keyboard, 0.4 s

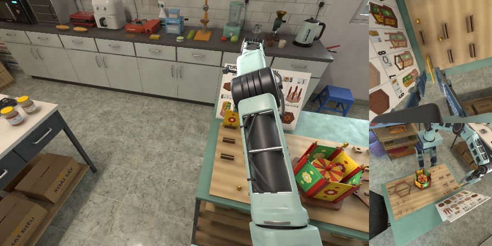R 248 556 668, 0 100 0, -25 0 -97, 28. Base. Camera 720, 0 71 71, 100 0 0

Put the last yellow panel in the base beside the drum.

> f32 w1 l1
